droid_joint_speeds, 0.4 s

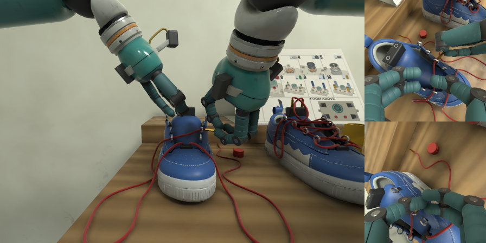R joints 107 58 -74 134 -128 90 68, 491 -74 86, 61 8 -79, -64 -53 -55, 0, tips 0 -7 128, 12 4 129, -12 5 130. L joints 95 60 -54 119 -100 64 -78, 500 4 120, 26 -56 -79, -93 -37 -5, 12, tips 0 15 129, 12 -14 131, -12 -14 130. Torso joints 379. Base. Head 0 10. Camera 188 0 159, 98 0 -17, 0 -100 0

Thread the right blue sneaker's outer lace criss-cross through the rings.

[0.00, 0.00, 0.00, 0.00, 0.00, 0.00, 0.00, 1.00, 0.000, 0.000, 0.000, 0.000, 0.000, 0.000, 0.000, 0.000, 0.000, 0.00, 0.00, 0.00, 0.00, 0.00, 0.00, 0.00, 0.90, 0.000, 0.000, 0.000, 0.000, 0.000, 0.000, 0.000, 0.000, 0.000, 0.000, 0.000, 0.000, 0.000, 0.00, 0.00]
